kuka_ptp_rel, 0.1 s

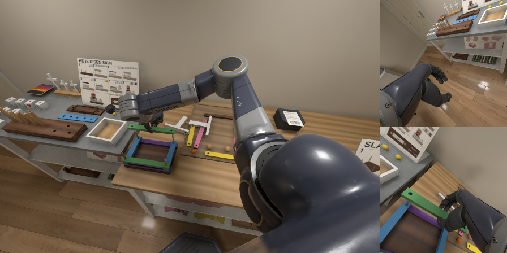R joints 24 99 -105 86 65 -86 109, 566 -155 144, -1 0 -100, 72 -69 -1, 19, tips 15 30 124, 24 64 125, 6 64 125, -10 42 56, -22 41 51. L joints 87 56 -49 118 58 -102 12, 386 411 220, 0 0 -100, -99 -17 0, 32, tips 15 -23 124, 23 -70 125, 7 -70 125, -10 -40 66, -22 -39 59. Torso joints 579. Base. Head -34 46. Camera 100 -44 621, 57 -39 -72, -56 -83 0

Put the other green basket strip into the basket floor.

R: PTP_REL {A1 0.04, A2 -0.04, A3 -0.02, A4 0.14, A5 -0.06, A6 -0.03, A7 0.12}
R: GRIP(3.8)
L: GRIP(32.2)
